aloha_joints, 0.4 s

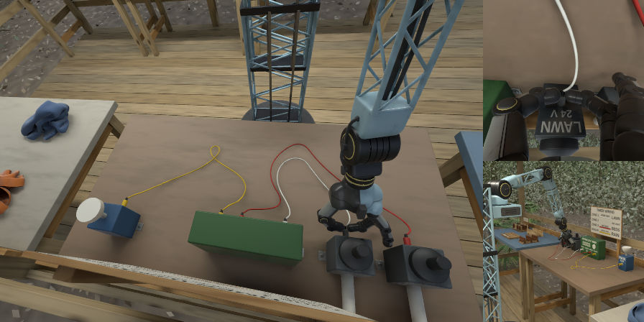R joints -22 72 -5 91 8 -6 -78, 805 226 50, 41 5 -91, -4 100 4, 6, tips 0 -17 159, 30 95 177, 0 13 161, -30 95 176. Torso joints 812. Camera 967 37 698, -48 -17 -86, -13 98 -13
[-0.389, 1.252, -0.090, 1.587, 0.137, -0.109, -1.357, 0.04, 0.000, -0.017, 0.159, 0.030, 0.095, 0.177, 0.000, 0.013, 0.161, -0.030, 0.095, 0.176, 0.812]

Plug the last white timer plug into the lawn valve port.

[-0.391, 1.253, -0.091, 1.587, 0.137, -0.112, -1.355, 0.06, 0.000, -0.019, 0.159, 0.030, 0.095, 0.176, 0.000, 0.014, 0.161, -0.030, 0.095, 0.176, 0.812]
